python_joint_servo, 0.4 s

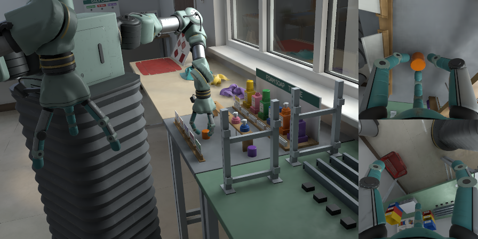R joints 98 55 -79 112 -127 131 101, 437 -285 333, 0 0 -100, 0 100 0, 142, tips 0 -82 147, 71 41 147, -71 41 147. L joints 74 95 -126 130 -145 61 130, 187 445 20, 0 0 -100, -14 99 0, 43, tips 0 30 147, 26 -15 146, -25 -15 146. Torso joints 425. Base. Camera 1024 -613 620, -63 68 -37, 76 65 -9
right.servo_j([1.717, 0.963, -1.386, 1.956, -2.210, 2.293, 1.761])
right.gripper.move(0.142)
right.move_thumb(0.000, -0.082, 0.147)
right.move_index(0.071, 0.041, 0.147)
right.move_middle(-0.071, 0.041, 0.147)
left.servo_j([1.298, 1.660, -2.197, 2.270, -2.522, 1.063, 2.262])
left.gripper.move(0.043)
left.move_thumb(0.000, 0.030, 0.147)
left.move_index(0.026, -0.015, 0.146)
left.move_middle(-0.025, -0.015, 0.146)
torso.move(0.425)
base.move(0.000, 0.000, 0.000)

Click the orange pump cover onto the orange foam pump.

left.servo_j([1.293, 1.651, -2.205, 2.262, -2.528, 1.050, 2.276])
left.gripper.move(0.038)
left.move_thumb(0.000, 0.025, 0.147)
left.move_index(0.022, -0.013, 0.146)
left.move_middle(-0.022, -0.013, 0.146)
